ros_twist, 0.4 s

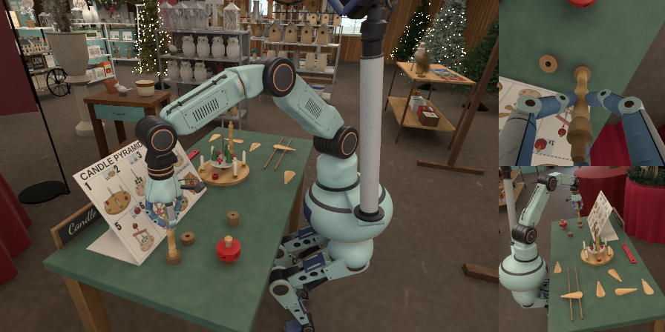R 469 365 138, 0 0 -100, 47 88 0, 12, tips 0 -15 144, 12 7 143, -11 7 143. Base. Camera 240 936 624, 3 -88 -47, -100 -4 2

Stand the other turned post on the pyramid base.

twist: {linear: {x: 0.000, y: 0.000, z: 0.043}, angular: {x: 0.00, y: 0.00, z: 0.00}}
gripper: {position: 0.018}
thumb: {thumb_x: 0.000, thumb_y: 0.000, thumb_z: 0.000}
index: {index_x: 0.000, index_y: 0.000, index_z: 0.000}
middle: {middle_x: 0.000, middle_y: 0.000, middle_z: 0.000}
cmd_vel: {linear: {x: 0.000, y: 0.000}, angular: {z: 0.000}}
